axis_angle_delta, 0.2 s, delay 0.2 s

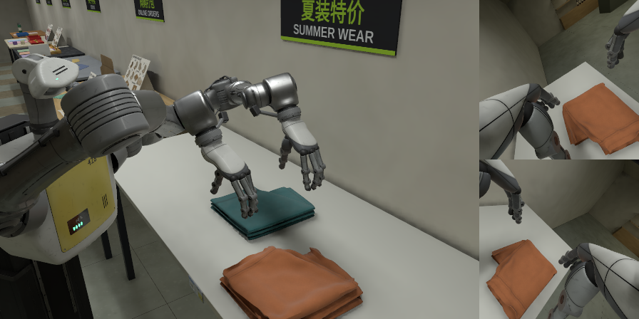R 490 92 1106, -9 9 -99, 90 -42 -11, 104, tips 9 -10 133, 25 112 135, 7 113 135, -12 113 131. L 606 254 1106, -11 3 -99, -81 58 11, 104, tips 9 10 133, 25 -110 135, 7 -113 135, -11 -113 131. Base. Camera 805 -715 1587, -31 86 -40, 94 32 -4

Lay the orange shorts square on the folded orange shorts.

right position: -2.3 1.2 1.5; rotation: -0.47 -0.54 0.70 2.1; gripper: 10.3; thumb: 0.0 0.0 0.0; index: 0.0 0.0 0.0; middle: 0.0 -0.1 0.0; ring: 0.0 0.0 0.0
left position: -2.7 1.5 1.6; rotation: -0.37 -0.50 0.78 1.8; thumb: 0.0 -0.1 0.0; index: 0.0 -0.1 0.0; middle: 0.0 0.1 0.0; ring: 0.0 0.0 0.0
base: 0.0 0.0 0.0
